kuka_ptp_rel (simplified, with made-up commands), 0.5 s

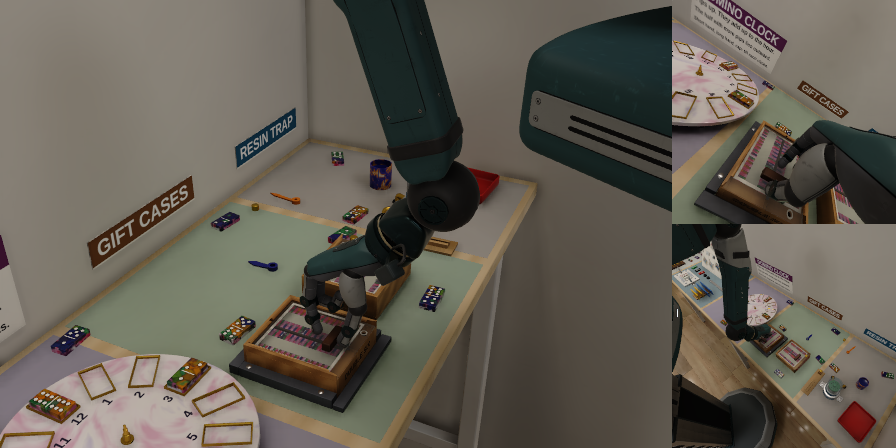R joints -32 77 123 -59 13, 364 214 52, -4 14 -99, 93 36 1, 12, tips 15 27 125, 15 66 126, 7 43 72. Torso joints 928. Base. Camera -210 597 599, 72 -49 -50, -57 -82 0

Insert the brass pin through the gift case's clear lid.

PTP_REL {A1 -0.08, A2 -6.85, A3 5.61, A4 1.26, A5 0.07}
GRIP(11.7)
SET_index({index_x -0.1, index_y -1.5, index_z 0.0})
